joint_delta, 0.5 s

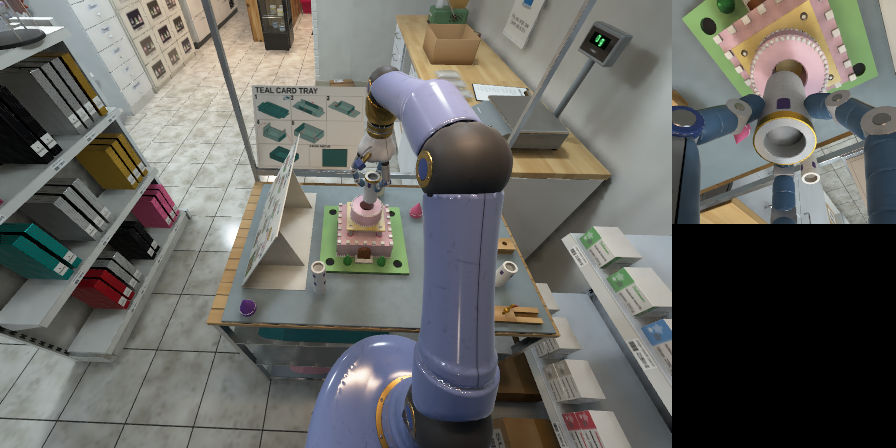R joints -5 31 5 74 -2 76 -21, 579 73 268, -1 0 -100, 86 50 -1, 34, tips 0 -25 146, 22 13 146, -22 12 146. Torso joints 588. Base. Camera 17 154 758, 64 2 -77, 3 -100 0

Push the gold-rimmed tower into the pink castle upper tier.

R497507501509501482504486t500511495i484491493m514492494 B500500500
